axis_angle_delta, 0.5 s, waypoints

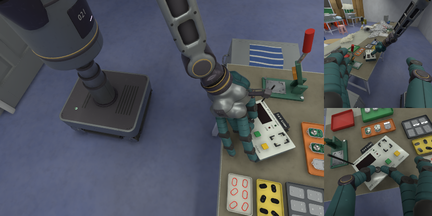R 925 -329 79, 63 -3 -78, -20 -97 -13, 16, tips 0 -23 232, 37 134 227, 0 21 234, -37 134 227. L 714 82 418, 32 -90 -29, -94 -34 3, 202, tips 0 120 232, 37 -117 234, 0 -117 234, -37 -117 234. Camera 714 -661 716, -17 45 -88, 98 21 -8

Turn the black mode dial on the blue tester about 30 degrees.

right position: 0.0 0.2 -0.1; rotation: -0.05 0.00 -1.00 15.9; gripper: 0.1; thumb: 0.0 1.0 -0.4; index: 0.0 -0.9 0.4; middle: 0.0 -1.6 -0.6; ring: 0.0 -0.9 0.4
left position: 0.0 0.1 0.0
